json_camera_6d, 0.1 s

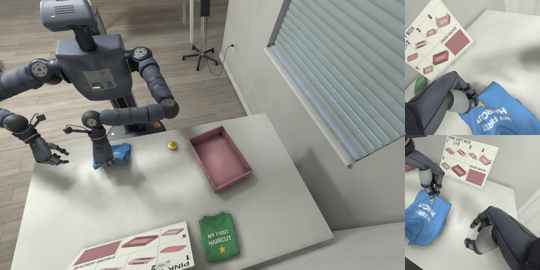R -632 104 852, 36 39 85, 35 79 -51, 15, tips 14 26 124, 15 68 125, 7 44 74, -10 40 66, -21 39 59. L -440 121 849, -7 44 89, -18 -89 42, 0, tips 15 -37 125, 21 -50 126, 3 -48 125, -12 -47 122, -28 -49 109. Base. Camera 1677, 5 -53 -85
{"right": {"position": [-0.632, 0.104, 0.852], "rotation": [0.864, -0.481, -0.147, 0.351, 0.785, -0.510], "gripper": 0.015, "thumb": [0.014, 0.026, 0.124], "index": [0.015, 0.068, 0.125], "middle": [0.007, 0.044, 0.074], "ring": [-0.010, 0.040, 0.066], "little": [-0.021, 0.039, 0.059]}, "left": {"position": [-0.440, 0.121, 0.849], "rotation": [-0.981, 0.132, -0.142, -0.181, -0.887, 0.424], "gripper": 0.000, "thumb": [0.015, -0.037, 0.125], "index": [0.021, -0.050, 0.126], "middle": [0.003, -0.048, 0.125], "ring": [-0.012, -0.047, 0.122], "little": [-0.028, -0.049, 0.109]}, "base": [0.000, 0.000, 0.000]}

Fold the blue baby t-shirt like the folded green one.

{"right": {"position": [-0.632, 0.104, 0.852], "rotation": [0.864, -0.481, -0.147, 0.351, 0.785, -0.511], "gripper": 0.015, "thumb": [0.015, 0.025, 0.125], "index": [0.015, 0.067, 0.125], "middle": [0.007, 0.044, 0.075], "ring": [-0.010, 0.040, 0.066], "little": [-0.021, 0.039, 0.060]}, "left": {"position": [-0.440, 0.118, 0.846], "rotation": [-0.981, 0.133, -0.141, -0.182, -0.882, 0.435], "gripper": 0.000, "thumb": [0.019, -0.068, 0.110], "index": [0.019, -0.033, 0.118], "middle": [0.005, -0.041, 0.121], "ring": [-0.012, -0.047, 0.122], "little": [-0.028, -0.049, 0.109]}, "base": [0.000, 0.000, 0.000]}
